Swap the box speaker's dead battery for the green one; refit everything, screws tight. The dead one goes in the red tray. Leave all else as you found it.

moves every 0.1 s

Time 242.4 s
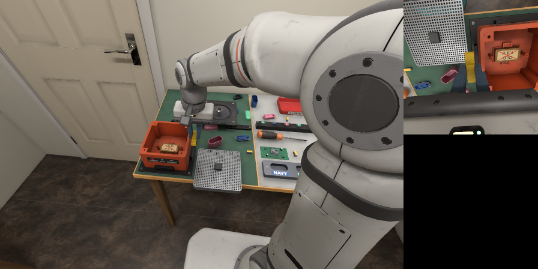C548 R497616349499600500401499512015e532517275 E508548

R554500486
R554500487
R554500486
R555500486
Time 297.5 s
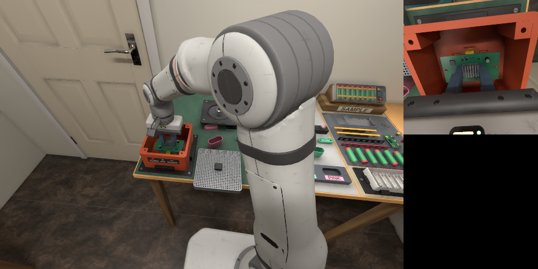C548 R470634357500600499401500513027e515526293 E508548

R500500501
hold
hold
R500503500
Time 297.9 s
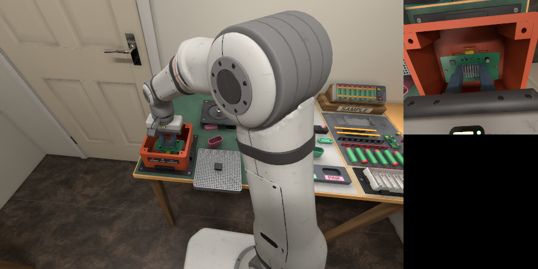C548 R470634357499600500401500512027e515526293 E508548

R500506500
R500506500
R500506500500500500500
hold
hold
R500507500
hold
R500508500
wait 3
R500509500
hold
hold
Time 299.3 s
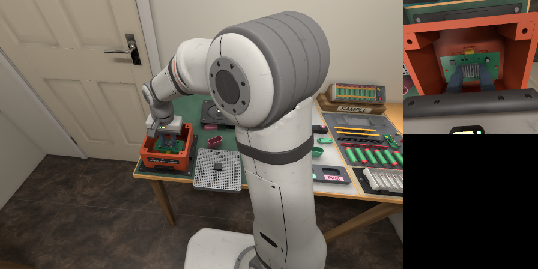C548 R469634358500600500401500512027e514526294 E508548

hold
R500510500
hold
R500510500
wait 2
R500505500
R500501500500500500515
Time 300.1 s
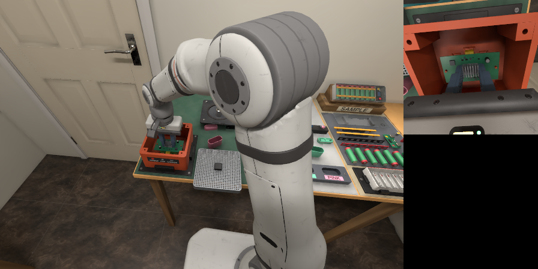C548 R469634357500600500401500512027e514526294 E508548

R500500500
hold
hold
R500498500
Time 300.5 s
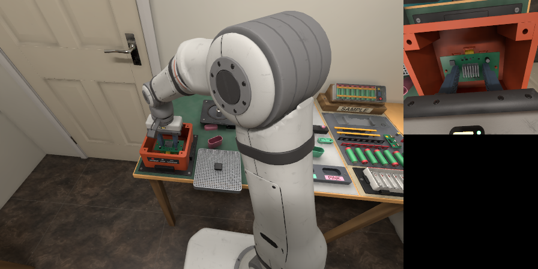C548 R469634357500600500401500512042e515526293 E508548

R500491500
R501481501
R505469505500498500500
R510462511500494500500
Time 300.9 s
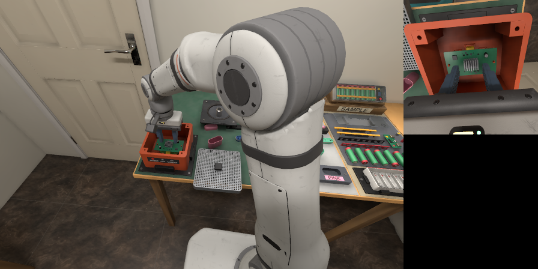C548 R470629357500600500401500512042e517524291 E508548

R521470521500482500500
R532483531500470500500
R539495537500464500500
R540499539500463500500
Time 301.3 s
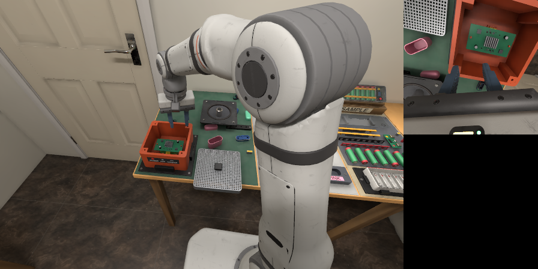C548 R482618369499600500403499475042e522524293 E508548

R540500540500463499500
R541500541501463499500
R541500540501463499500
R541500539500464500500
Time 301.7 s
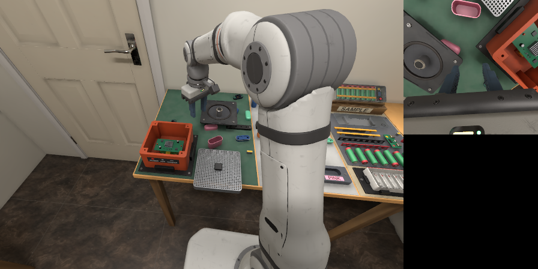C548 R499618385500600500429500430042e526527302 E508548

R540501540500464500500
R540502539501464500500
R537505536501466499500
R531510530501470499500
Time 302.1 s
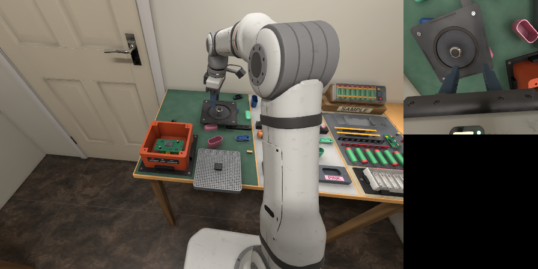C548 R516619401500600500472500404042e530533314 E508548

R519517519500481500500
R508519508
R502513502
hold
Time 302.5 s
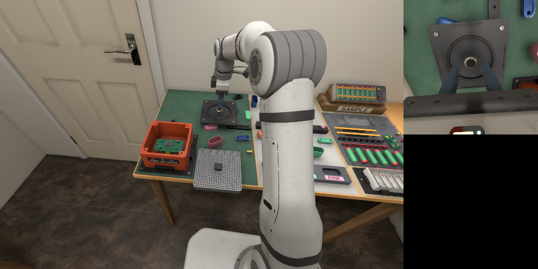C548 R521626406499600499488499401042e532537319 E508548

hold
R499499499
hold
hold
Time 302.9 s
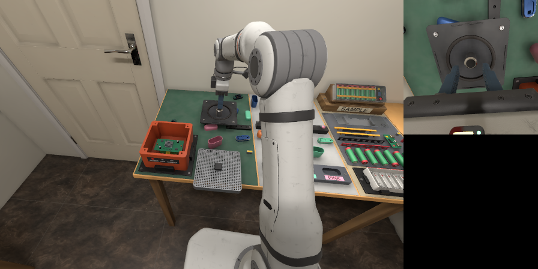C548 R521626406500600500488500401042e532537319 E508548

hold
R499499500
hold
hold
hold
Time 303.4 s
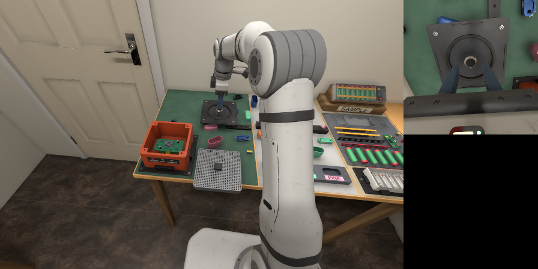C548 R521626406500600500488500401042e532537319 E508548

R500508499
R500517499
R500523500
R500523500
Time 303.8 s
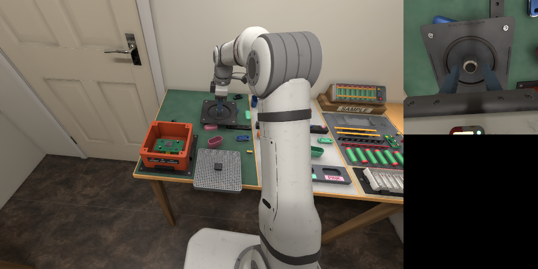C548 R521633406500600500488499401042e532538321 E508548

R500521500501500499500
R500517500
R500510499
hold
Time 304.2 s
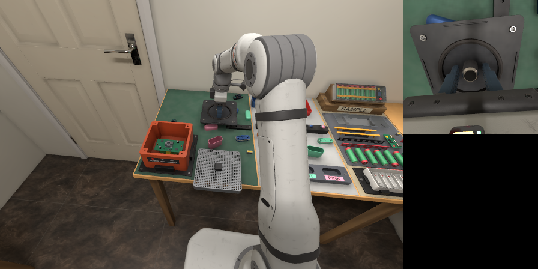C548 R521638406500600500488500401042e531540323 E508548

R500500500
R500500500500500500460
R500500500500500500460
R500500500500500500460
hold
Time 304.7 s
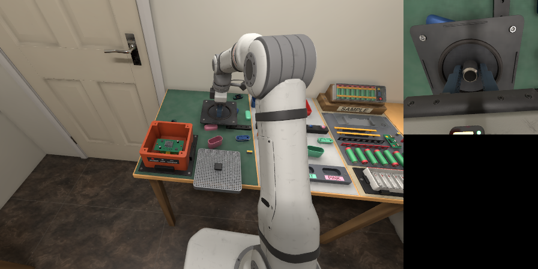C548 R521639406500600500488500401028e531540323 E508548

R500500500500500500467
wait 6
R501500500
hold
hold
R500492500
R500481500
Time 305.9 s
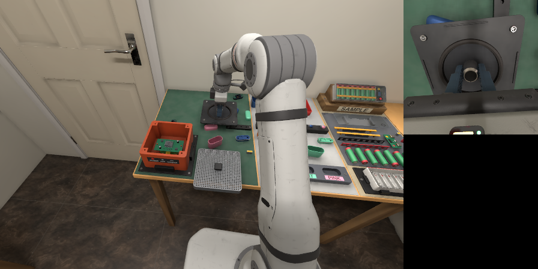C548 R521638406500600500488500401027e531540322 E508548

R500464500
R499452499
R495447495
R488451489
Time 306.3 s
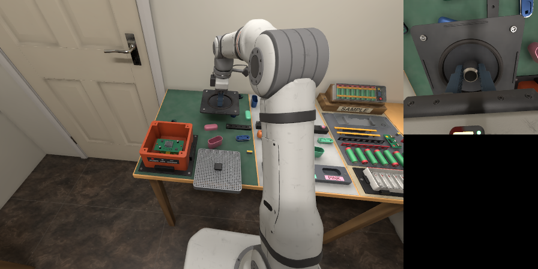C548 R520624406500600500488500401027e532535317 E508548

R477465478
R467482468
R461493461
R460497460
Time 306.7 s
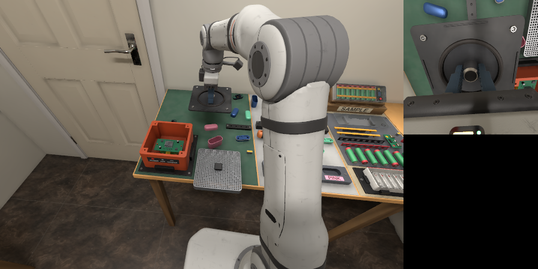C548 R510612396501600501488501401027e528529306 E508548

R461498460
R461499460
R460499461
R460499461
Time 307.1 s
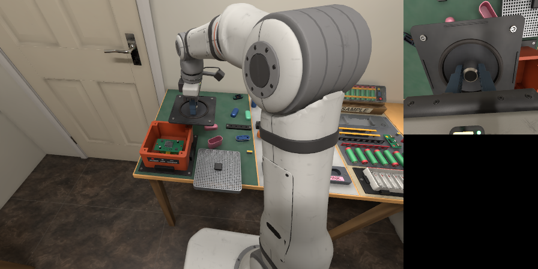C548 R491612378501600501488501401027e524524296 E508548

R460499461
R461499461
R464504464
R469510469
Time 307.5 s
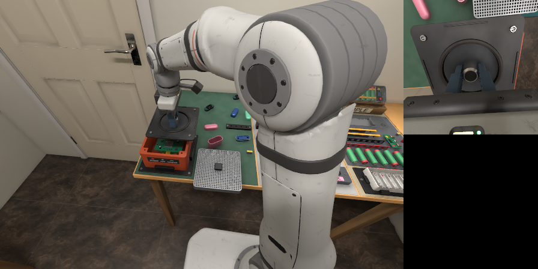C548 R475613362501600501488501401027e521522288 E508548

R481515481
R492517491
R499511499
hold
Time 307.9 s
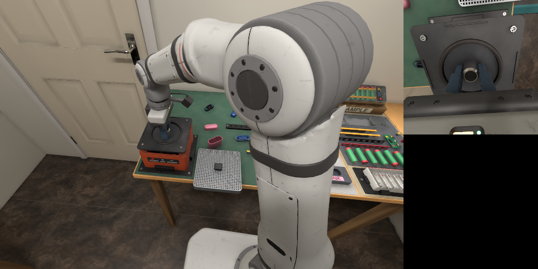C548 R470619357501600500488500401027e518523288 E508548

R500498500
hold
R500499500
R500503500
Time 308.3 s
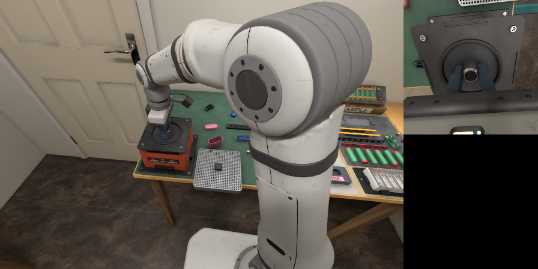C548 R469619357501600500488500401027e518523288 E508548

R500506500
R500508500
R500507499
R500507499
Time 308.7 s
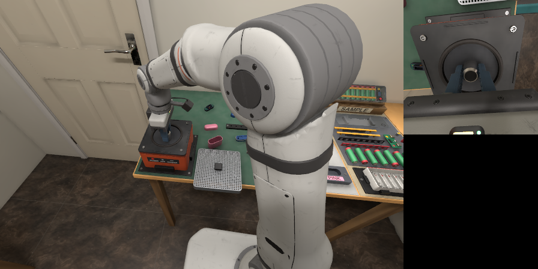C548 R469622357500600500488500401027e518523289 E508548

R500506500
R500504500500500501500
hold
hold
R500499500500500500500
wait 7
R500499500500500500515
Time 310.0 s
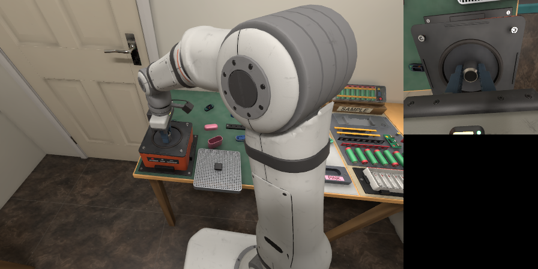C548 R469624357500600500488500401027e517524290 E508548

R500500500
hold
hold
R500500500500500500540
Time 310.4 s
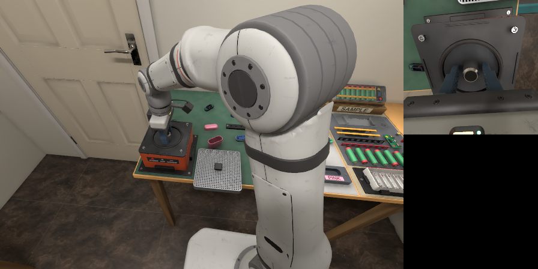C548 R469624357500600500488500401043e517524290 E508548

R500496499500500500540
R501491499500500500540
R502482499499501500540
R504470499
